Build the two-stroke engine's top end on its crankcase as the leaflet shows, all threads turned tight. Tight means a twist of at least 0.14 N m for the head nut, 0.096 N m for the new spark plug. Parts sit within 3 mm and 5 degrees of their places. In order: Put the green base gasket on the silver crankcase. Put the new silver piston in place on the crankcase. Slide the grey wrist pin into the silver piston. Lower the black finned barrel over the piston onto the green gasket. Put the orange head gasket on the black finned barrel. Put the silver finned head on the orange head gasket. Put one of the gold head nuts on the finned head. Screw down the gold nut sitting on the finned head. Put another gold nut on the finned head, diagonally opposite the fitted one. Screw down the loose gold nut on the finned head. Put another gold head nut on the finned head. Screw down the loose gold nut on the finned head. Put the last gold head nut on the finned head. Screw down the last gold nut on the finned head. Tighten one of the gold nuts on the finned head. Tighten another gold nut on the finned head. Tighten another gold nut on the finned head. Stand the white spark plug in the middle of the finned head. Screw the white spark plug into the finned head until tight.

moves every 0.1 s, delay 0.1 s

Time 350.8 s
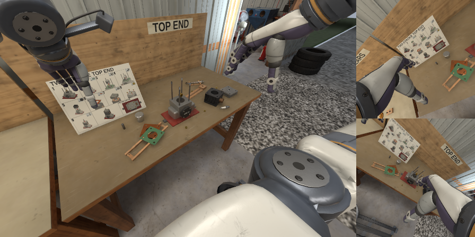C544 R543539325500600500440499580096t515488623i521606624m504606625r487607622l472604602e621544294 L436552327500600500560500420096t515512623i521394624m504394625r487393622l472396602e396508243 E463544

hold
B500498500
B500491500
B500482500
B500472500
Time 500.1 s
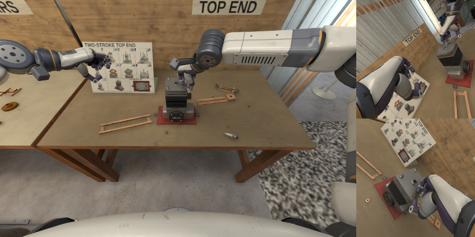C551 R507587363501600501441500581010t517529606i518565607m506544574r490540566l478539560e596530307 L429569362536587535439550439020t517478606i517429608m506457574r490460566l479461559e362550259 E500550

R499501502500457501500e503535507
R499501501500455500500e494548512
R499502500500453500500e483559516
R499504500500449500500e469547518
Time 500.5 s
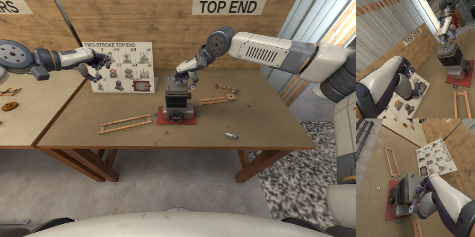C551 R506587363500600500405500532011t517529606i518565607m506544574r490540566l478539560e594549311 L429569362536587535439550439020t517478606i517429608m506457574r490460566l479461559e362550259 E500550

R499504500500445500500e458524518
R498501499500450500500t500505500i500495500
R497499499500470500500
hold
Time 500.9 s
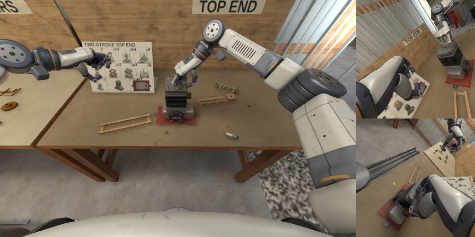C551 R506588363500600500405500469009t517530606i518564607m506544574r490540566l478539560e582555315 L429569362536587535439550439020t517478606i517429608m506457574r490460566l479461559e362550258 E500550

R501500500501498500500t500501500i500495500
Rt500497500
Ri500495500
Rt500501499i500498499
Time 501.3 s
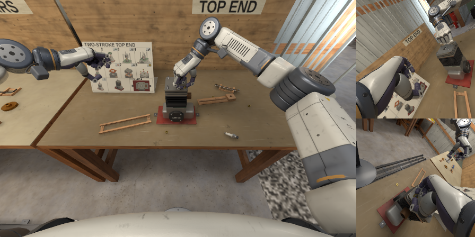C551 R506588363499600500408499460005t517532606i518559608m506544574r490540566l478539560e578555317 L429569362536587535439550439020t517478606i517429608m506457574r490460566l479461559e361550259 E500550

Rt501506498i501496497m500500497r500500497l501500498
Rt501509497i501494496l501500497
Rt501506497m500500497r500500497
Rt501507497i502492496m500500497r500500497l501500497
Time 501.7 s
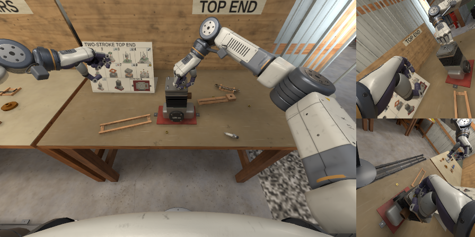C551 R506588363500600500408500460002t518534606i518558608m506544572r490540564l479539557e579555317 L429569362536587535439550439020t517478606i517429608m506457574r490460566l479461559e362550259 E500550

Rm500500497r500500497
Rm500500497l500500498
Rt500506497m500500497r500500497l500500498
hold
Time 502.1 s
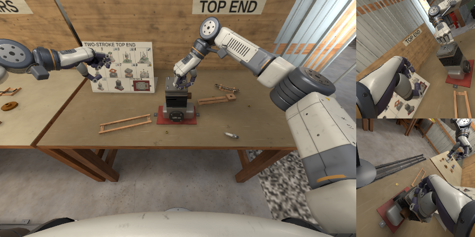C551 R506588363500600500408500460002t518534606i519558608m507544568r490540561l479539555e579555317 L429569362536587535439550439020t517478606i517429608m506457574r490460566l479461559e362550259 E500550

R501500500500502500500m500500497r500501497l500501498
R501500500500519500500
R502500501500542500500m500500497r500501498l500501498
R503500500500553500500e544493483
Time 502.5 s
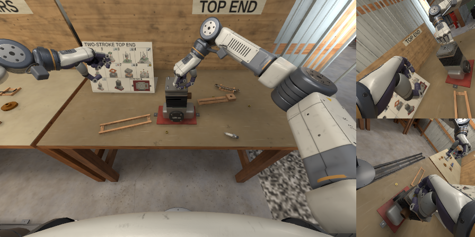C551 R506588363500600500403500477002t518534606i520558608m507544565r490541558l478540552e586555314 L429569362536586535439550439020t517478606i517429608m506457574r490460566l479461559e362550259 E500550

R503501500500552500500
R502501500500550500500m500501499r500502499l500501499
R502501500500550501500t501505498
R502501499500548501500e508487495
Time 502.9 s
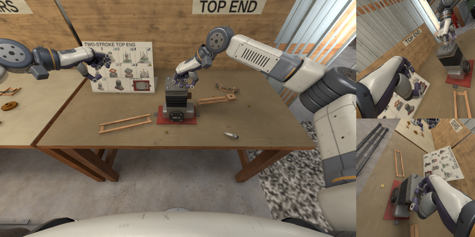C551 R506587363501600500412501548002t518535605i520558608m507544563r490542556l478541551e597549309 L429569362536586535439550439020t517478606i517429608m506457574r490460566l479461559e362550259 E500550

R502501499500548500500 Le500497500
R502501499500550499500
R502501498500552499500
R502501498500556499500
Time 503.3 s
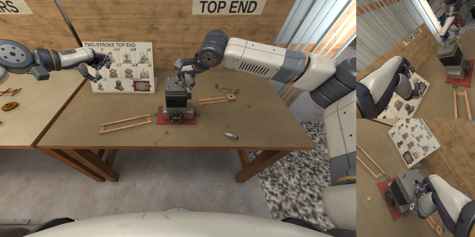C551 R507588363500600500463500593002t518535605i520558608m507545563r490543556l478542551e593544311 L429570362536587535439550439020t517478606i517429608m506457574r490460566l479461559e362550259 E500550

R501501498500559499500
R501501498501560499500
R500501498500560499500e446484512
R500502498500561499500e443466505
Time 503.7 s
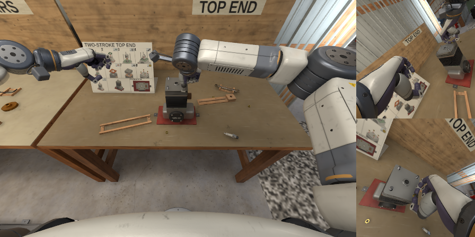C551 R507588363499600500533500594002t518534606i520558608m507545563r490543556l478542551e579542316 L429569362536587535439550439020t517478606i517429608m506457574r490460566l479461559e362550259 E500550

R500501498500560499500e441456498
R500501498500560499500e440462493
R499500500500560500500
R499500500500560500500e455508499
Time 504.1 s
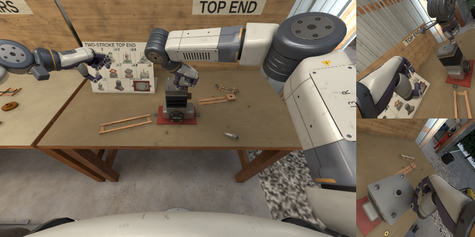C551 R507588362500600500596500526002t519534606i520558608m507545563r490543556l478542551e551527316 L429569362536587535439550439020t517478606i517429608m506457574r490460566l479461559e362550259 E500550

R500501500500555500500e459506497
R500501500500547499500e462498492
R500501500501541500500e464496492
R500500501501532500500t500503499i500495498e471499492
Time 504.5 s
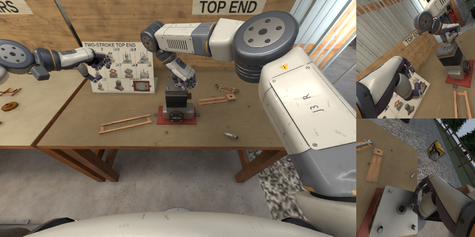C551 R506588362501600499589499454002t518534606i520557608m507545563r490543556l478542551e535528313 L429569362536587535439550439020t517478606i517429608m506457574r490460566l479461559e362550259 E500550

R500500501501517501500t500501500i500499500
Rt500498500i500502500
Rt500495501i500504499
Rt500493501i499508499m500499502r500499502l500499501
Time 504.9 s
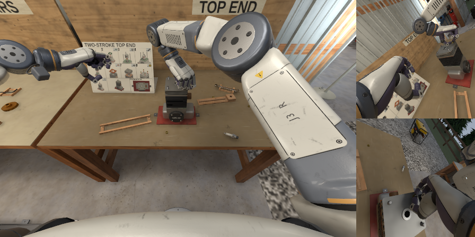C551 R506588362500600500577500436004t518533606i519559608m507545563r490543556l478542551e531528312 L429569362536587535439550439020t517478606i517429608m506457574r490460566l479461559e362550259 E500550

Ri499506500m500499506r500499504l500499504
Rt500499499m500499508l500499503
Ri499501500m500499507r500499506l501499505
R501500500500489500500i499500500m500500505
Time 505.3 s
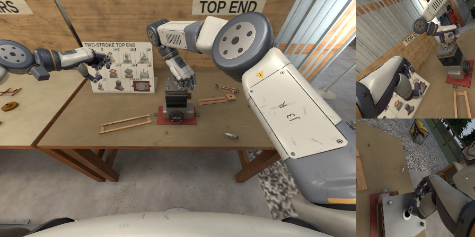C551 R506588362500600500577500436012t518527606i518565608m507543569r490542560l478540554e531528312 L429569362536587535439550439020t517478606i517429608m506457574r490460566l479461559e362550259 E500550

R502499499499467499500m500500503r500499505l500500503e519487501
R502497499499449499500m500501502r500500502l500500502e537489505
R501497500500441500500r500500502l500500502e549496508
R501498501501441501500e550496505
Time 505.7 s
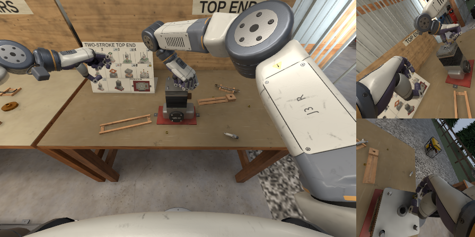C551 R507588362501600499596499471011t518528606i517565608m507543573r491541565l478540558e539525313 L429569362536586535439550439020t517478606i517429608m506457574r490460566l479461559e362550259 E500550

R501499502501441501500
R501500501500441500500l501499501
R501500500500440499500
R501500500500441500500
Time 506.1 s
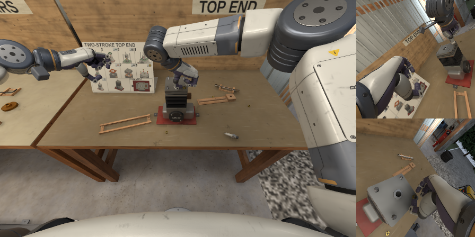C551 R507587363500600500585500553012t518528606i517565608m507544574r490541566l479540559e558521314 L429569362536587535439550439020t517478606i517429608m506457574r490460566l479461559e362550259 E500550

R501500501500440500500m500500501
R501502501500440500500e555507489
R501502501499441500500
R500501501499443501500
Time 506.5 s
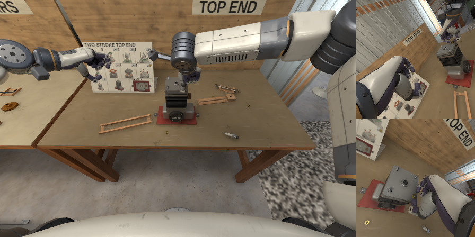C551 R507587363501600500506500600011t518528606i517565608m507544574r491541566l479539560e585523309 L429569362536587535439550439020t517478606i517429608m506457574r490460566l479461559e362550259 E500550

R500501501500449501500e535520491
R500501502500454501500
R500501502499457501500
R499501502499457501500
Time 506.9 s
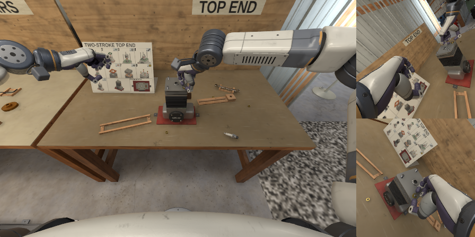C551 R507587363501600500439500579011t518528606i517565608m507544575r491541566l479539560e596531307 L429569362536587535439550439020t517478606i517429608m506457574r490460566l479461559e362550259 E500550

R499501501500457500500e501537508
R498502501500455500500e491551513
R498503500500452500500e480558516
R499503500500448500500
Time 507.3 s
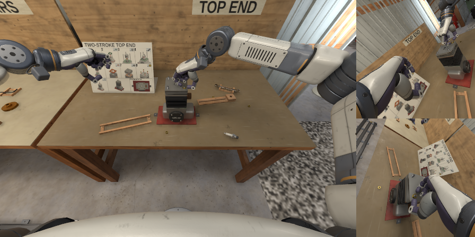C551 R506587363500600500404500529011t518528606i517565608m507544575r491541566l479539560e593550311 L429569362536587535439550439020t517478606i517429608m506457574r490460566l479461559e362550259 E500550

R499503500500443500500
R498501499500453501500t500505501i501495500
R498501499500475500500
Ri500495500
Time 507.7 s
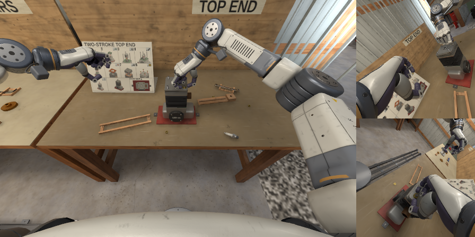C551 R506588363499600500406499467010t518529606i518564608m507544575r491541566l479539560e581555316 L429569362536587535439550439020t517478606i517429608m506457574r490460566l479461559e362549258 E500550

Ri500495500
Rt499497499i500495500
R500500500500500500500t499497499i500499499
Rt500501499i501497498m500500499l500500499
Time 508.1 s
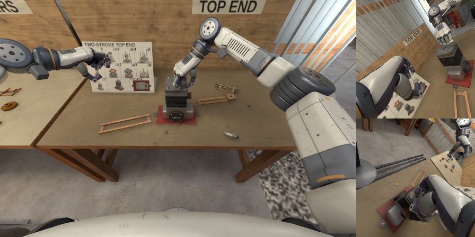C551 R506588363500600500408500460005t518531606i518559609m507544575r491541566l479539560e578555317 L429569362536587535439550439020t517478606i517429608m506457574r490460566l479461559e362550259 E500550

Rt501506498i501495497m500500497r499500497l500500498
Rt501508497i501493496l501500497
Rm500500497r500500497
Rt501506498i502492496m500500497r500500497l501500497
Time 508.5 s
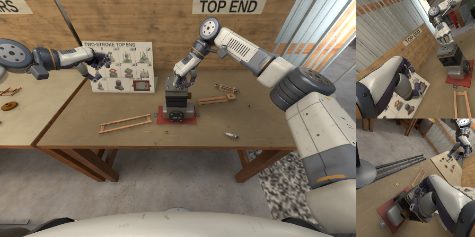C551 R506588363500600500408500460002t518534605i518558608m507544572r490541564l479539558e579555317 L429569362536587535439550439020t517478606i517429608m506457574r490460566l479461559e362550259 E500550

Rm500500497
Rm500500497r500500497l500500498
Rm500500497r500500497l500500498
Rt500506497m500500497l500500498
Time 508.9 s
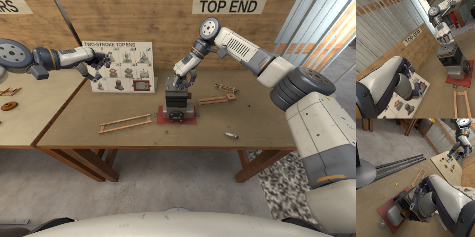C551 R506588363500600500408500460002t518534606i519558608m507544568r490540560l479539555e579555317 L429569362536587535439550439020t517478606i517429608m506457574r490460566l479461559e362550259 E500550

R501500500500504500500m500500497r500501497l500501498
R501500500500524500500
R502500501500545500500m500501497l500501499
R503500500500553500500
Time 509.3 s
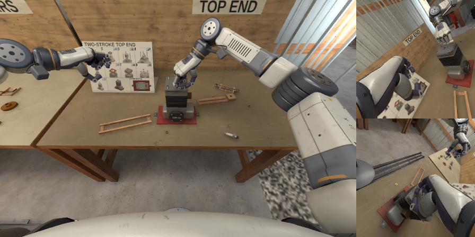C551 R506588363500600500404500472002t518534606i520558608m507544565r490541557l479540552e582555315 L429569362536587535439550439020t517478606i517429608m506457574r490460566l479461559e362550259 E500550

R503500500500552500500r499501499l500501499e534487485
R502501500501550500500
R502501499501548501500i501491495r500501499l500501499
R502501499500546501500r500502499
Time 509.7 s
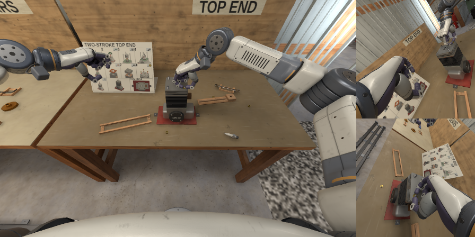C551 R506588363501600500414500551002t518535605i519558608m507545563r490542556l478541551e597550309 L429569362536586535439550439020t517478606i517429608m506457574r490460566l479461559e362550259 E500550

R502501499500547500500t501505498
R502501499500549499500
R502501498500553499500
R502501498500557500500
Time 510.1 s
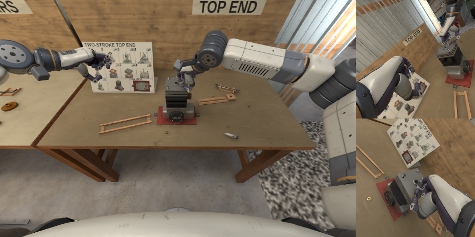C551 R507588363500600500464500593002t518535605i520558608m507545563r490543556l478541551e592544311 L429569362536587535439550439020t517478606i517429608m506457574r490460566l479461559e362550259 E500550

R501501498500560499500
R501501498500561499500e449492516
R500501498500560499500e444481512
R500501498500560499500e442465505
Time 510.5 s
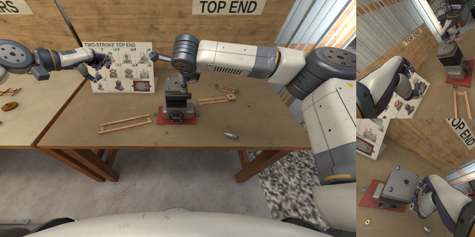C551 R507588363499600500546500589002t519534606i520558608m507545563r490543556l478541551e573540317 L429569362536587535439550439020t517478606i517429608m506457574r490460566l479461559e362550259 E500550

R500501498500560499500e440457498
R500500499500560499500e438463494
R499499500501560500500
R499500500501560500500e455508499
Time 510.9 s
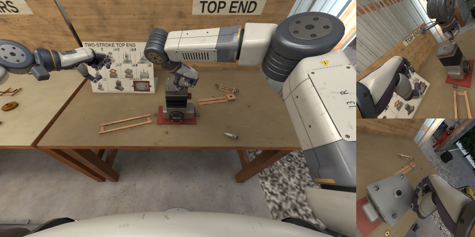C551 R507588362501600500597499524002t518534606i520557608m507545563r490543556l478541551e550527316 L429569362536587535439550439020t517478606i517429608m506457574r490460566l479461559e362550259 E500550

R500501500500554500500e459505496
R500501500500546500500e462496492
R500501500500541500500e465497491
R500500501500530501500t500503499i500496498e473500493
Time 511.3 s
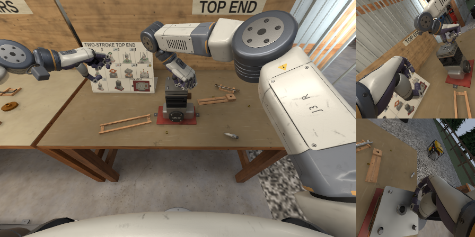C551 R506588362501600500592499460003t518534606i520557608m507545563r490543556l478541551e538528314 L429569362536587535439550439020t517478606i517429608m506457574r490460566l479461559e362550258 E500550

R500500501500515501500t499500500i500499500
Rt500497501i500502500
Rt500495501i500504500
R500501500500500500500t500494500i499508500m500499503r500499502l500499501
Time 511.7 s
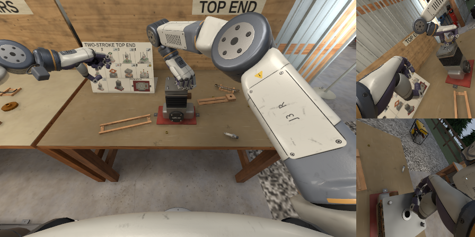C551 R506588362500600500577500436005t517532607i520558608m507545563r490543556l478541551e531529312 L429569362536587535439550439020t517478606i517429608m506457574r490460566l479461559e362550259 E500550

Ri499506500m500499507r500496504l501498505
Rt500500499m500498507r500499505l500499504
Ri499501500m500500506r500499503l500499503
R501499500500487500500m500500505r500501504l501499504e507493500
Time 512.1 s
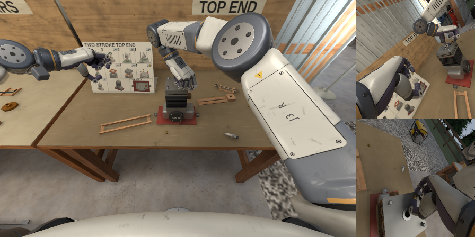C551 R506589362500600500577500436011t518528606i519565608m507543570r490541560l478540555e531529312 L429569362536587535439550439020t517478606i517429608m506457574r490460566l479461559e362550259 E500550

R502498499500465500500l501499504e522486503
R502498499500448500500r500501503e538487505
R501498500500441500500r500500502e548497508
R501498501500440500500l500500501e549497505
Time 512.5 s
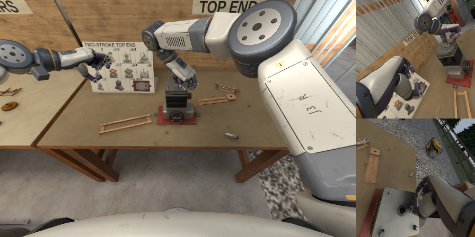C551 R507588362500600499599500483010t518529606i518565608m507543574r490542564l479539559e544525314 L429569362536586535439550439020t517478606i517429608m506457574r490460566l479461559e362550259 E500550

R501499502501440500500r500499501
R501500501500441500500r500499501
R501500500500441500500
R501500500500440500500r500499501
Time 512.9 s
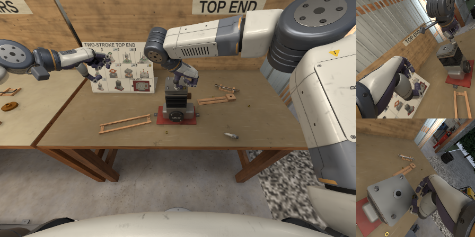C551 R507588362500600500584500554010t518529606i518565608m507543574r490541565l478539559e558522314 L429569362536587535439550439020t517478606i517429608m506457574r490460566l479461559e362550258 E500550

R501500501500440500500
R501501501499441500500e554508489
R500502501499441501500
R500501501500444501500e544516488
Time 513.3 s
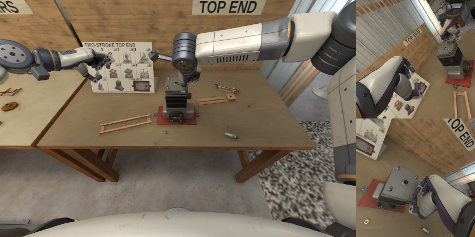C551 R507587363501600500504500600010t518529606i518565608m507543574r490540566l478539559e585524309 L429569362536587535439550439020t517478606i517429608m506457574r490460566l479461559e362550259 E500550

R500501501500450501500
R500501502500454501500
R499501502499457501500
R499501502500457500500
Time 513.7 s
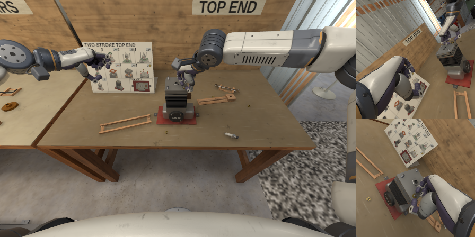C551 R506587363500600500444500583010t518529606i518565608m507543574r490540566l478539559e595529307 L429569362536587535439550439020t517478606i517429608m506457574r490460566l479461559e362550259 E500550

R499501501500457500500e502538507
R499502501500454500500e491552513
R499502500500452500500e478558516 Le500501501
R499503500500447500500
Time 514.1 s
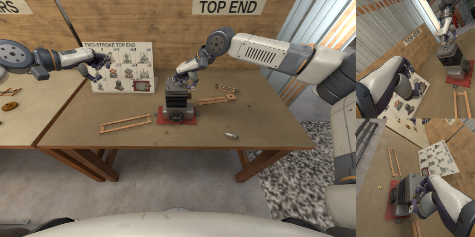C551 R506587363500600500404500527010t518529606i518565608m507543574r490540566l478539559e593550311 L429569362536587535439550439020t517478606i517429608m506457574r490460566l479461559e362550259 E500550

R499503500500443500500t500501500i500498499
R498501500500455500500t500505501i500495500
R498500499500477500500t500505500
R500500499500494500500i501495500
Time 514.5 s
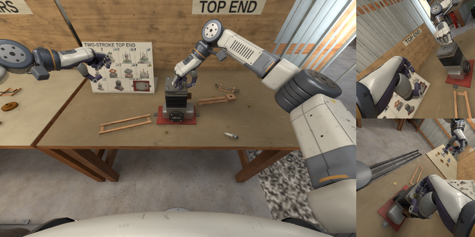C551 R506588363500600500408500462006t518532607i518562608m507543574r490540566l478539559e579556316 L429569362536587535439550439020t517478606i517429608m506457574r490460566l479461559e362550258 E500550

Rt500499500i501495500
Rt500497500i501495500
Rt500499499i500498499
Rt500503498i500496497m500500499r500501498l501501499
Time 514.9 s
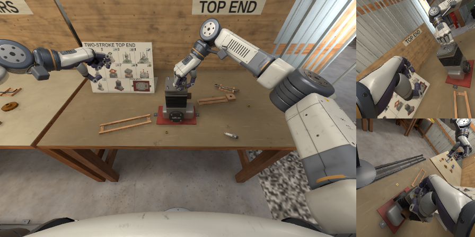C551 R506588363499600500408499460005t518531607i519558609m507543574r490540566l478539559e579556317 L429569362536587535439550439020t517478606i517429608m506457574r490460566l479461559e362550259 E500550

Rt501507497i501494496m500500497r500500497l501500497
R501500501i501494496r500500497l501500497
Rt501507498i502492496m500500497r500500497l501500497
Rm500500497r500500497l501500497
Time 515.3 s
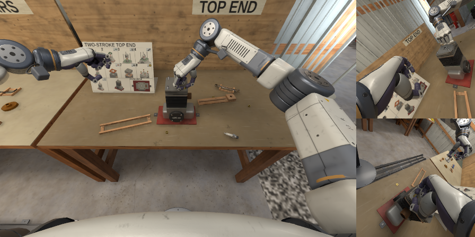C551 R506588363500600500408499460002t518534605i518558608m507543571r490540563l479539557e579556317 L429569362536587535439550439020t517478606i517429608m506457574r490460566l479461559e362550259 E500550

Rm500500497r500500497
Rt500506497m500500497r500500497l500500498
Rm500500497r500500497l500500498
hold
